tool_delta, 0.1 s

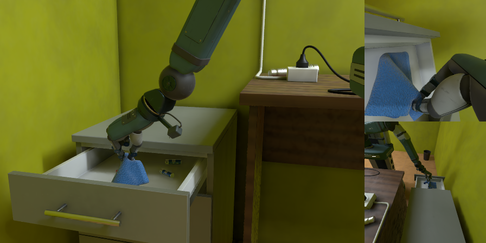R -135 257 769, -6 87 49, -99 -1 -12, 0, tips 15 37 125, 16 54 126, 7 45 63. Camera 361, 0 22 98, 100 0 0

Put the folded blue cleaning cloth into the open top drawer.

R514477518504507507500t502514496i503486494m500499501
